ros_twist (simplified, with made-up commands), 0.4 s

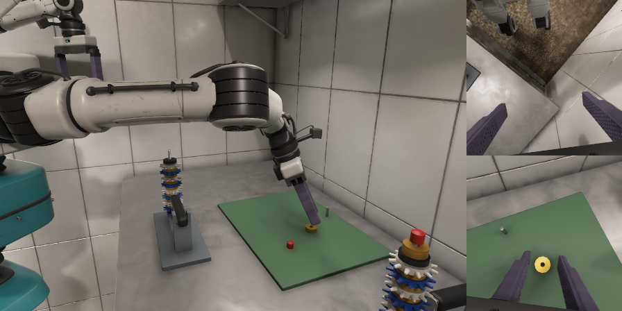R 457 -616 908, 10 -41 -91, -97 -25 1, 46. L 427 107 1200, 0 0 -100, 0 100 0, 128. Base. Camera -247 -697 1272, 88 38 -29, 39 -92 -1

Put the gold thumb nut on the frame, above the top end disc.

right_twist: {linear: {x: 0.000, y: 0.000, z: -0.024}, angular: {x: 0.00, y: 0.01, z: 0.02}}
right_gripper: {position: 0.040}
left_twist: {linear: {x: 0.000, y: 0.000, z: 0.000}, angular: {x: 0.00, y: 0.00, z: 0.00}}
left_gripper: {position: 0.128}
cmd_vel: {linear: {x: 0.000, y: 0.000}, angular: {z: 0.000}}
